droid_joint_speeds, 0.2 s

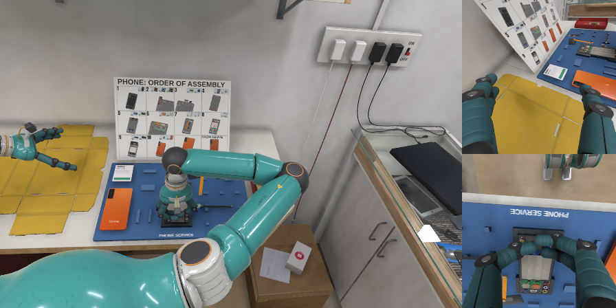R joints 96 79 -60 134 97 -90 -14, 371 -201 44, 0 0 -100, -3 100 0, 0, tips 0 -11 130, 12 2 128, -12 9 131. L joints 90 84 -60 110 -65 32 -125, 580 127 155, 43 -75 -50, -90 -40 -18, 126, tips 0 75 145, 12 -74 147, -12 -74 147. Torso joints 403. Base. Camera -247 -166 849, 73 -21 -65, -19 -98 11

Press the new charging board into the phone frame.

[-0.05, 0.03, 0.00, 0.03, -0.04, 0.05, -0.15, 1.00, 0.000, 0.000, 0.000, 0.000, 0.000, 0.000, 0.000, 0.000, 0.000, 0.00, 0.00, 0.00, 0.00, 0.00, 0.00, 0.00, 0.00, 0.000, 0.000, 0.000, 0.000, 0.000, 0.000, 0.000, 0.000, 0.000, 0.000, 0.000, 0.000, 0.00]
